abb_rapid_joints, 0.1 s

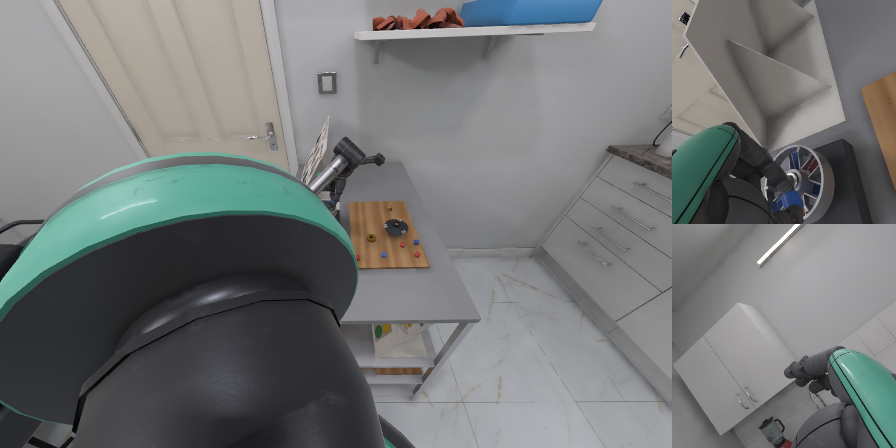R joints 49 12 7 128 13 -70 74, 511 -246 642, 82 57 4, 51 -76 40, 96, tips 15 -12 123, 21 106 124, 4 106 125, -13 107 122, -28 104 102. L joints -4 45 32 102 8 -103 53, 314 639 148, -14 1 -99, -11 -99 1, 2, tips 15 -35 124, 16 -59 125, 7 -45 62, -10 -43 55, -22 -42 51. Torso joints 351. Base. Head 63 40. Camera 53 76 568, 33 69 -65, 89 -45 -3
T_ROB_R: MoveAbsJ [49.5,12.5,7.0,127.9,13.2,-70.2,74.3], vmax, fine, tool0;
T_ROB_R: g_MoveTo 96.0;
T_ROB_R: Set_thumb [15.0,-12.0,123.1];
T_ROB_R: Set_index [21.1,105.6,124.2];
T_ROB_R: Set_middle [3.9,106.3,125.3];
T_ROB_R: Set_ring [-12.5,106.7,121.6];
T_ROB_R: Set_little [-28.1,104.4,102.2];
T_ROB_L: MoveAbsJ [-4.3,44.7,32.1,101.5,7.9,-103.4,53.3], vmax, fine, tool0;
T_ROB_L: g_MoveTo 2.1;
T_ROB_L: Set_thumb [15.0,-34.8,124.0];
T_ROB_L: Set_index [15.7,-58.7,125.1];
T_ROB_L: Set_middle [6.7,-45.2,62.4];
T_ROB_L: Set_ring [-10.1,-43.4,55.5];
T_ROB_L: Set_little [-21.9,-41.8,50.7];
Set_torso [351.4];
Set_base [0.0,0.0,0.0];
Set_head [63.2,39.5];

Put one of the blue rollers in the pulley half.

T_ROB_R: MoveAbsJ [49.4,12.4,7.0,127.9,13.1,-70.2,74.3], vmax, fine, tool0;
T_ROB_L: MoveAbsJ [-3.2,49.0,29.7,94.0,6.8,-105.9,53.9], vmax, fine, tool0;
T_ROB_L: g_MoveTo 0.0;
T_ROB_L: Set_thumb [16.0,-46.0,120.3];
T_ROB_L: Set_index [17.5,-47.6,121.2];
T_ROB_L: Set_middle [6.6,-45.2,62.4];
T_ROB_L: Set_ring [-10.4,-42.8,55.6];
T_ROB_L: Set_little [-21.4,-41.4,51.3];
Set_base [0.1,-0.1,0.0];
